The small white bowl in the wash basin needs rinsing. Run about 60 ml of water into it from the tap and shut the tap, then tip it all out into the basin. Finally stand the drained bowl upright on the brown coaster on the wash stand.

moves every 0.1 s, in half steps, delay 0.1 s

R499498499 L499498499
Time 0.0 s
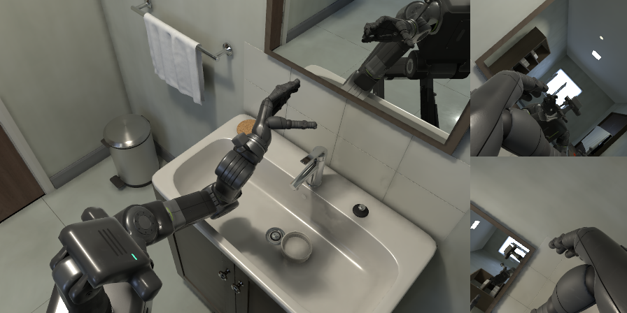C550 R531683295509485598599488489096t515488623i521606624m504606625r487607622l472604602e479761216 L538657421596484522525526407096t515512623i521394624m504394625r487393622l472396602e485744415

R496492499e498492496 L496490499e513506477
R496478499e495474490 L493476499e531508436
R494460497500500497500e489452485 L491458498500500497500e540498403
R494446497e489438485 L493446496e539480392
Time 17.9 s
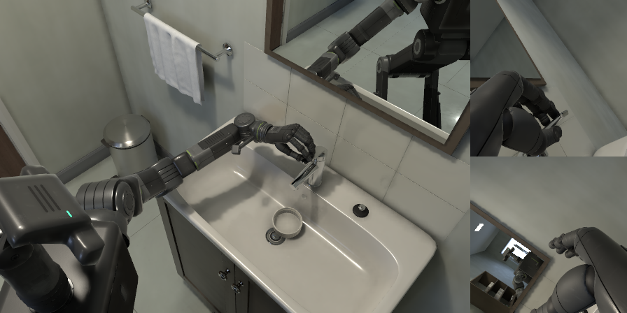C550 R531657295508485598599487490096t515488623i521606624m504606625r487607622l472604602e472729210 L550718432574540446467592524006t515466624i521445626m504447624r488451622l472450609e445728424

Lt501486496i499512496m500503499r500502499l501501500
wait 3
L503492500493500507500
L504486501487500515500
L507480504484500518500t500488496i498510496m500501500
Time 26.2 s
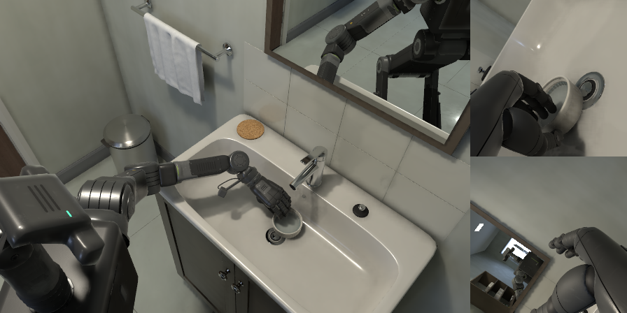C550 R531658295508485598599487489096t515488623i521606624m504606625r487607622l472604602e472729210 L532785429540591494438532572022t515472624i521435625m504435625r487434622l473432609e431730424

L501504499
hold
hold
hold
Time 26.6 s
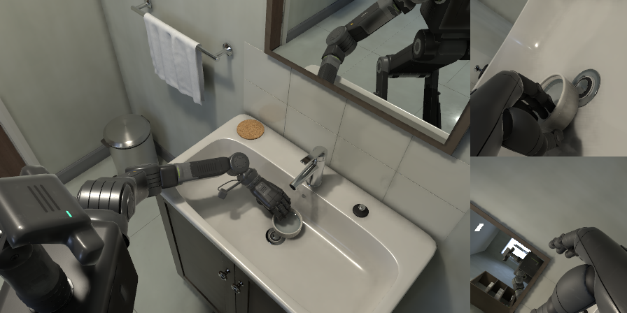C550 R531657295508485598599487490096t515488623i521606624m504606625r487607622l472604602e472729210 L532787429540591494438532572022t515472624i521435625m504435625r487434622l473432609e432731424

Lt500495500i500505500m500505500r500506500l500505500
L499498499
Lt500495500i500505500m500505500r500506500l500505500
Lt500496500i500505500m500505500r500506500l500505500
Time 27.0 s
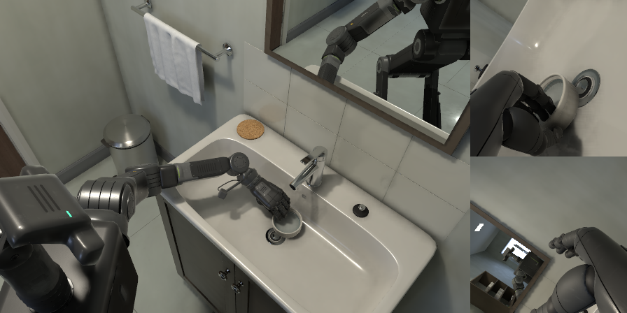C550 R531657295508484598599487490096t515488623i521606624m504606625r487607622l472604602e472729210 L532787429540591494438532572014t515468624i521439625m504439625r487439622l472437609e431731424

Lt500496500i500505500m500505500r500501499l500505500
Lt499500500i500506500m500506500l500505500
Lt500501500i500506500m500506500l500505500
Li500506500m500506500l500505500
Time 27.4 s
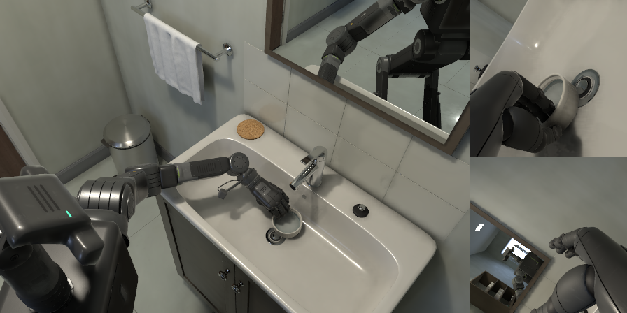C550 R531657295508484598599487490096t515488623i521606624m504606625r487607622l472604602e472729210 L532787429540591494438532572006t515467625i521446626m504447626r487439622l472444609e431731424

Li500506499m500506500l500505500
Lt500496499i500503499m500502499l500506500
Lt501484495i499508497m500504497r500501500
Lt503473490i499513494m500507495r501502499
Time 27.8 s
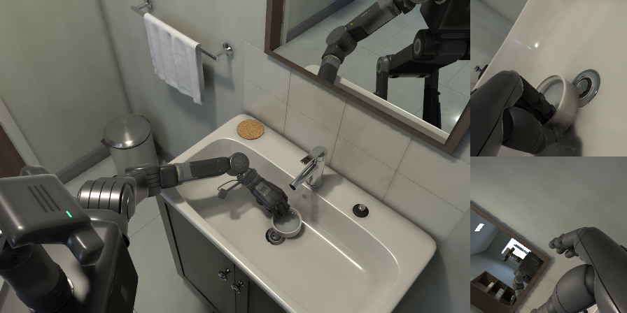C550 R531657295508484598599487490096t515488623i521606624m504606625r487607622l472604602e472729210 L532787429540591494438532572003t515467625i521449626m504449626r487440621l472450610e431731424

Lt504467485i498518492m501510495r501504499
Lt502475490i498513494m501508496r500502499
Lt502477491m501507496
hold
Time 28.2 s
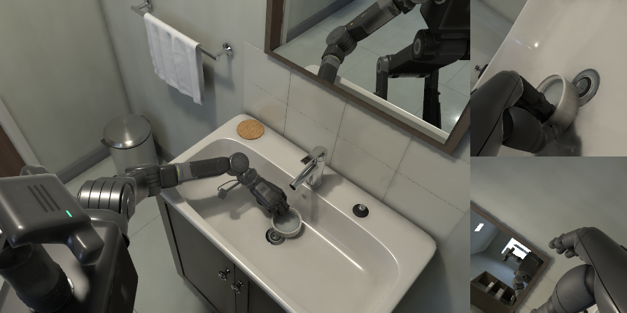C550 R531657295508485598599487490096t515488623i521606624m504606625r487607622l472604602e472729210 L532787429540591494438532572000t515465624i521450626m505449626r488440621l472451609e431731424

L501494499t503474490i499514494m500508496
L500490497t503471488i499516493m500509496
L497484497499500501500t504468486i499518492m500510495r501503499
L494474495496500502500e488484513
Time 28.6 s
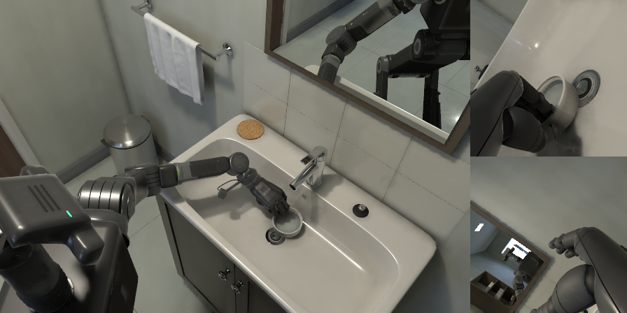C550 R531657295508485598599487490096t515488623i521606624m504606625r487607622l472604602e472729210 L532786429540592494438532572000t515464624i522449626m504449626r487440621l472451609e431731424

L487462491496500502500t503471487i497517492m501510495r500502499
L477452487496500502500t504468485i497519491m502511494r500502499
L467446480494500503500
L461444475492500503500
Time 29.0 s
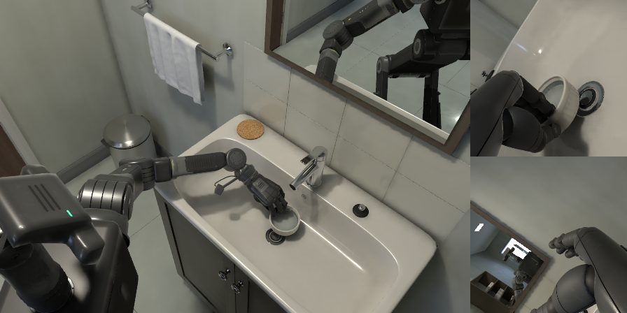C550 R531658295508484598599487490096t515488623i521606624m504606625r487607622l472604602e472729210 L528779427538592492437532571000t515464624i521449626m503449626r488440621l472451609e427727427

L461448472
L463454475494502503500
L469462480
L480474487496500502500
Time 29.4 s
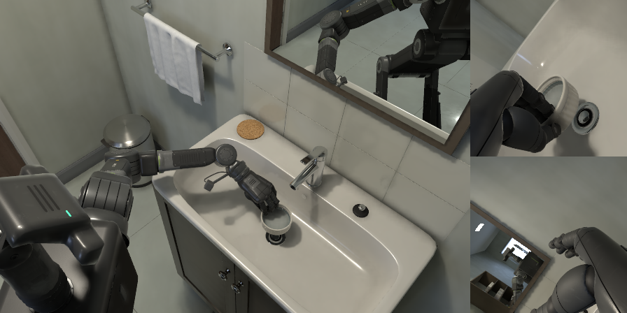C550 R530657295508484598599487490096t515488623i521606624m504606625r487607622l472604602e472729210 L521770422536593488437533570000t515464624i521449626m503449626r488441621l472451609e417722430

L488484492
hold
hold
hold
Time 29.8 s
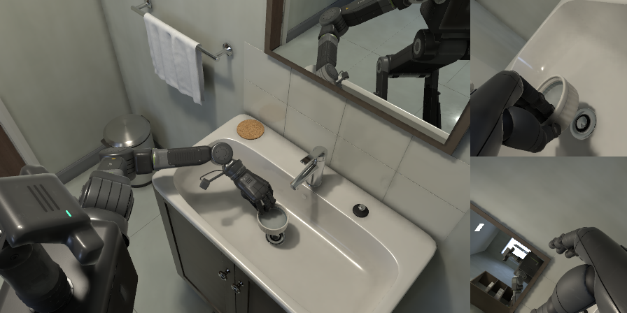C550 R531657295508484598599487490096t515488623i521606624m504606625r487607622l472604602e472729210 L518767421535593487436534569000t515464624i521449626m503449626r488441621l472451609e414720430

hold
L500496497494498503500
L498494496489494506500
L498494493481486512500
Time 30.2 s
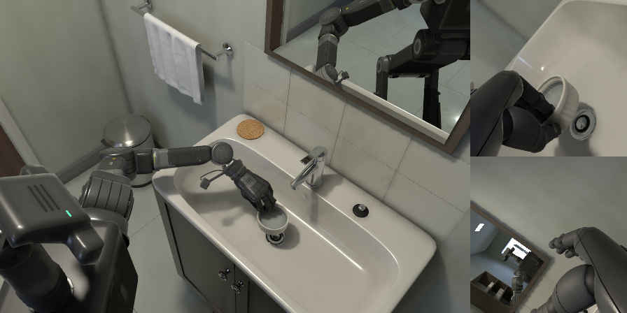C550 R531657295508484598599487490096t515488623i521606624m504606625r487607622l472604602e472729210 L518767420534593484434535567000t515464624i521449626m503449626r488441621l472451609e414720430

L497494492472480515500
L495492490464476521500e497492506
L492490490459472525500
L494490489457472526500
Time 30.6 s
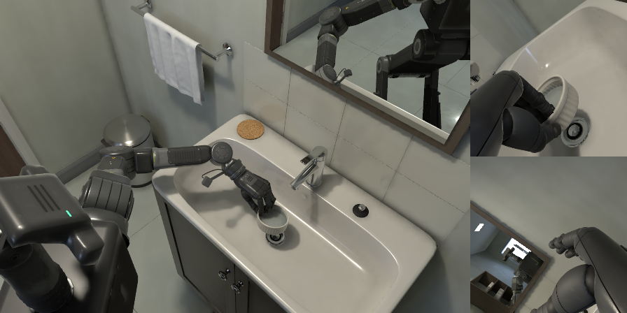C550 R531658295508484598599487490096t515488623i521606624m504606625r487607622l472604602e472729210 L517766419526592471422538551000t515464624i521449626m503449626r488441620l472451609e414720430

L495492490459472525500
L498490490461476524500
L498490490463476523500
L500490492463478523500
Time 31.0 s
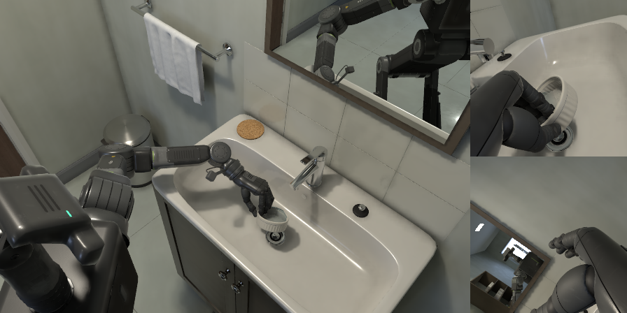C550 R530657295508484598599487490096t515488623i521606624m504606625r487607622l472604602e472729210 L516765416517585450409533525000t515464624i521449626m503450626r488442620l472451609e413719431

L500490492463478523500
L503488494464478524500
L503490494464478524500e502488507
L503490494461478524500
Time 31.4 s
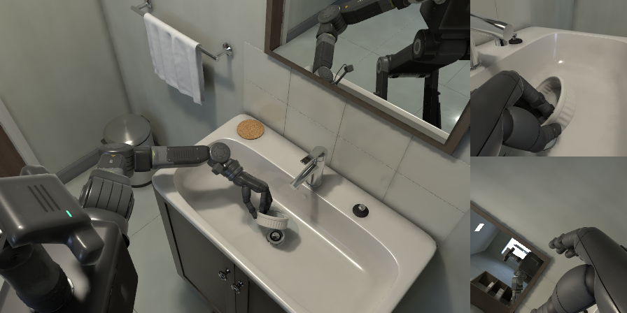C550 R530657295508484598599487490096t515488623i521606624m504606625r487607622l472604602e472730210 L516763414513572432402521503000t516464624i520449626m503450626r488442620l472451609e413718431

L501490496461480524500
L503488497464480524500
L504488496463480526500
L506490497460480526500
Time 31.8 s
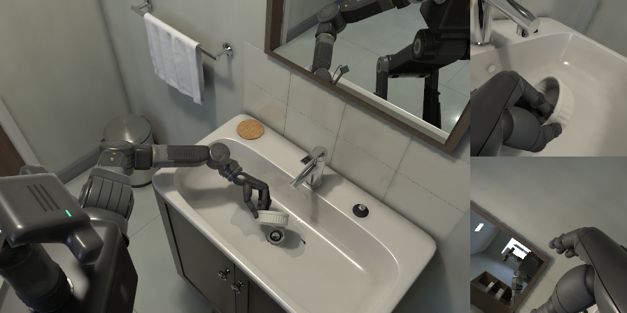C550 R530658295508485598599487490096t515488623i521606624m504606625r487607622l472604602e472729210 L516761413513554417401502486000t516464624i520448626m503451625r488442620l472451609e414716433

L506488500459478527500
L507486501457478529500e503488508
L506488500456478530500e503486511
L507490501453478530500
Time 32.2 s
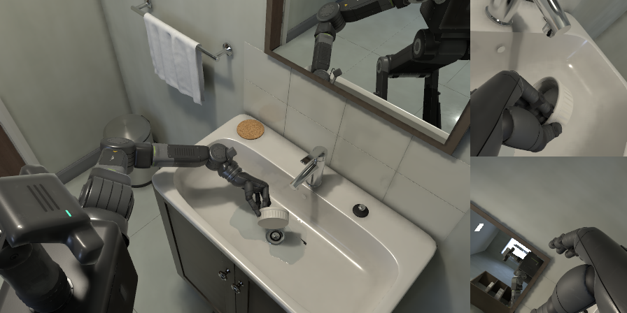C550 R530657295508485598599487490096t515488623i521606624m504606625r487607622l472604602e472729210 L518758413518531407406476474000t517463624i520448626m504451625r488442620l472451609e414715434

L507490504452478532500e503502500
L509490505451478533500e501508496
L509490505452480535500e500514492
L509492505456482530500t501469485i498522490m501508496e498514490
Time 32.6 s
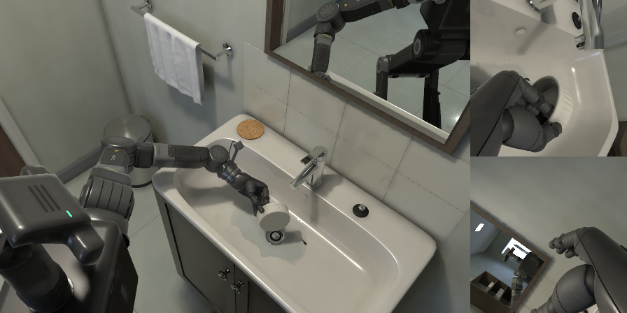C550 R530657295508484598599487490096t515488623i521606624m504606625r487607622l472604602e472729210 L520755414528504404419447474000t517463624i520448626m504451625r488442620l472451609e415714434

L507492504462484527500e500508494
L506494503471488520500e498504496
L504494501481492512500
L501496501492496506500
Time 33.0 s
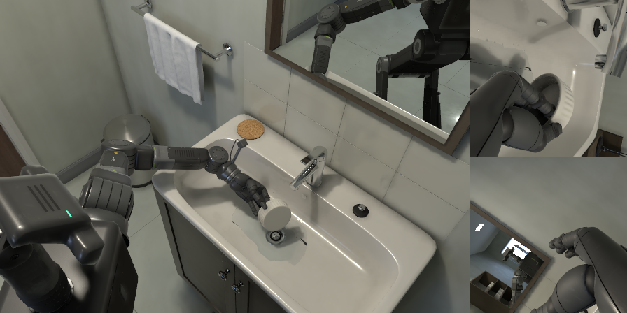C550 R530657295508484598599487490096t515488623i521606624m504606625r487607622l472604602e472729210 L521754415539486409433428482000t517464624i522448626m503451625r488442620l472451609e415716433

hold
L500496497500500500500
hold
hold
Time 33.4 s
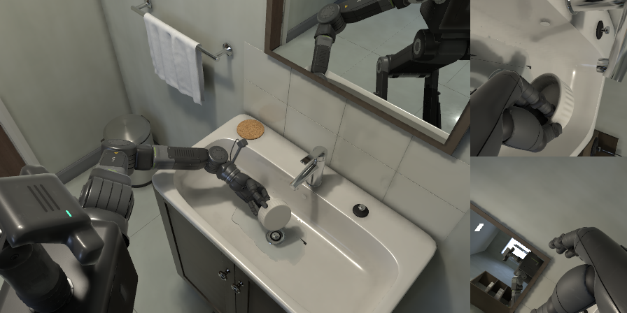C550 R530657295508484598599487490096t515488623i521606624m504606625r487607622l472604602e472729210 L521753415540486409434427483000t517464624i522448626m503451625r488442620l472451609e415716433

L501498499
Ll501500500
hold
hold
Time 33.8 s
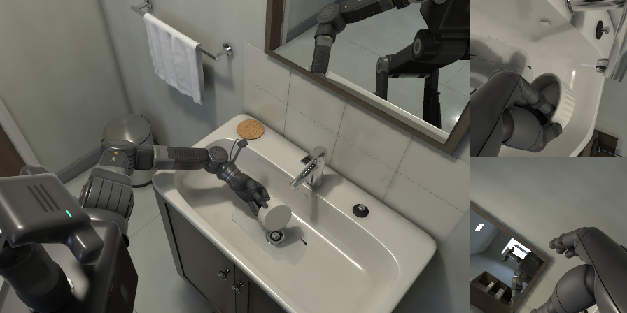C550 R530657295508484598599487490096t515488623i521606624m504606625r487607622l472604602e472729210 L521754415540486409434427483000t517464624i522448626m503451625r488442620l472451609e415716433

hold
hold
hold
hold
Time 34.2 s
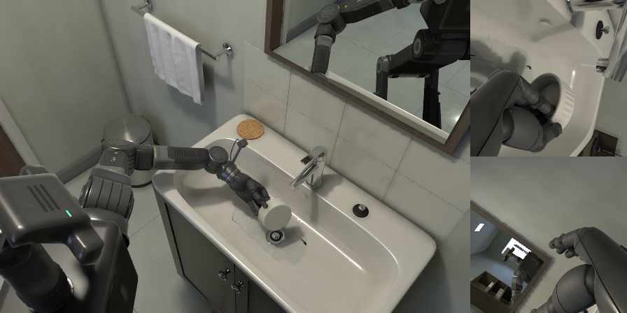C550 R530657295508484598599487490096t515488623i521606624m504606625r487607622l472604602e472729210 L521754415540486409434427483000t517464624i522448626m503451625r488442620l473451609e415716433

L501498496506502497500
L498498496514506491500
L497500494525510482500
L494502492534516474500
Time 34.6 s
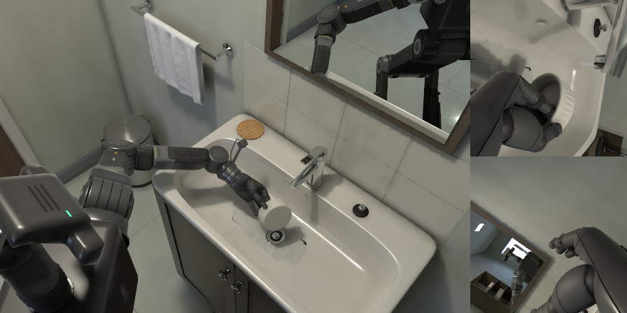C550 R530657295508484598599487490096t515488623i521606624m504606625r487607622l472604602e472729210 L521754415537490408431431480000t517464624i522448626m503451625r488442620l473451609e415716433

L492504490545520468500
L491504489552522464500
L492506490554524462500
L492506490554524462500
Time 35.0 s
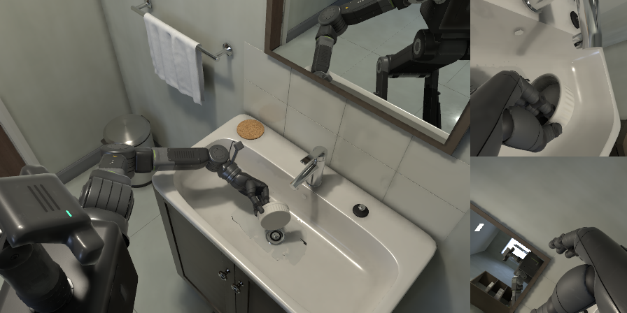C550 R531657295508484598599487490096t515488623i521606624m504606625r487607622l472604602e472729210 L519756413524513404414456473000t517464624i522448626m503451625r488442620l473451609e414719431

L494506495554526462500
L493508496552526464500
L494508497552526464500
L494508497552528464500
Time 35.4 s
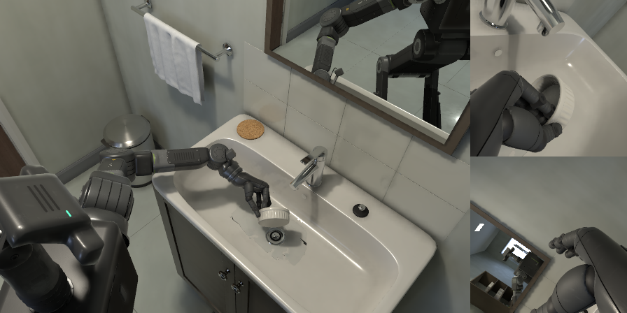C550 R530657295508484598599487490096t515488623i521606624m504606625r487607622l472604602e472729210 L517759413514543411403489479000t517464624i522448626m503451625r488442620l473451609e414721429

L496508502552528464500e500504497
L497508503552530464500
L496508504552530464500
L495504509551528465500
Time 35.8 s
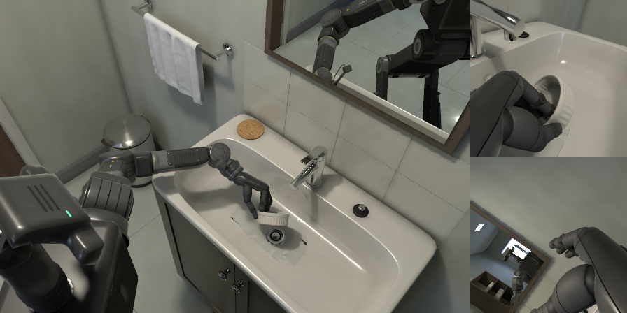C550 R530657295508484598599487490096t515488623i521606624m504606625r487607622l472604602e472729210 L516763414512569429402518500000t517464624i522448626m503451625r488442620l473451609e414722428

L488496525548524471500
L478486539544518475500t501468485m502510495
L467472560539510481500
L458462575535504486500
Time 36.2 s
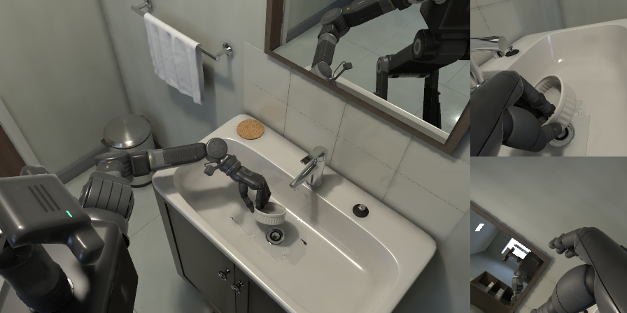C550 R531657295508484598599487490096t515488623i521606624m504606625r487607622l472604602e472729210 L513762421518586452408533523000t516464624i522449626m505450626r488442620l473451609e412722428

L452454589532500489500e459468509
L449452594531498490500m499509495
L449452594531498490500
L449450594531498490500
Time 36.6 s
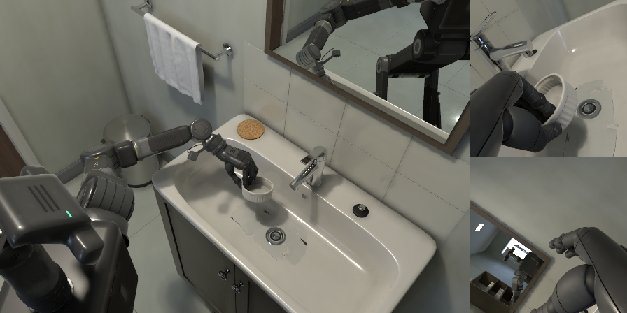C550 R530657295508484598599487490096t515488623i521606624m504606625r487607622l472604602e472730210 L504754440526593473411534531000t516464624i522449626m504450626r488442620l473451609e403717429

L450452593531498493500m501511494
L452452594529496492500e482480502
L462460595527496492500
L476468595522494493500
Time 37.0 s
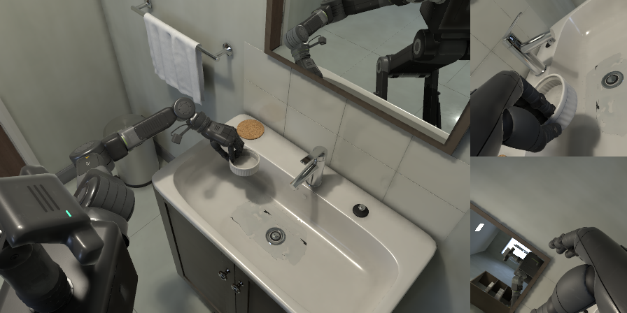C550 R530657295508484598599487490096t515488623i521606624m504606625r487607622l472604602e472729210 L493744462533594495413532536000t516464624i522449626m503450626r488442620l473451609e398713429

L499482593515490498500
L517492597510488498500
L533502595506486500500e560474538
L540506593501484501500
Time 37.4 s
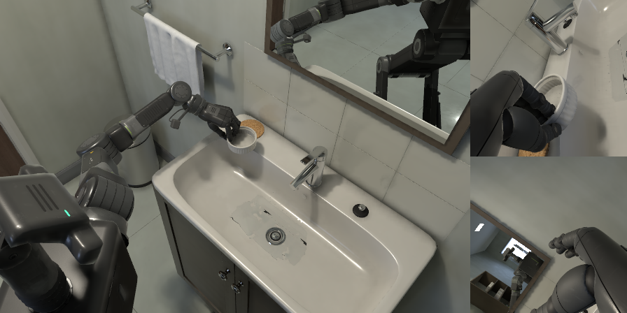C550 R530657295508485598599487489096t515488623i521606624m504606625r487607622l472604602e472729210 L494743480534594504411531534000t516464624i522449626m503450626r488442620l473451609e403711432

L539506585501484501500
L535504575501486501500
L526504554501490501500
L517500535t502468485i497521490m502512493
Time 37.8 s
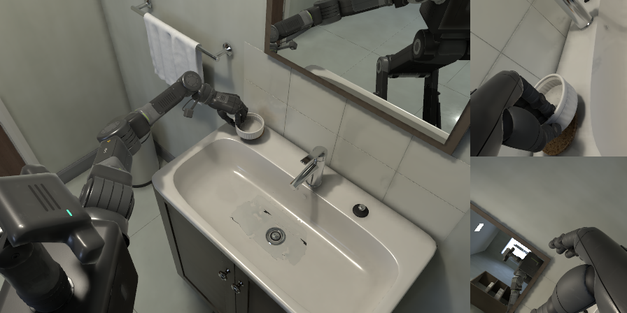C550 R530657295508485598599487489096t515488623i521606624m504606625r487607622l472604602e472729210 L501745496532594508408529525000t516464624i522449626m503450626r488442620l473451609e417705439

L508498515503496500500
hold
Li498520490m498509495
hold
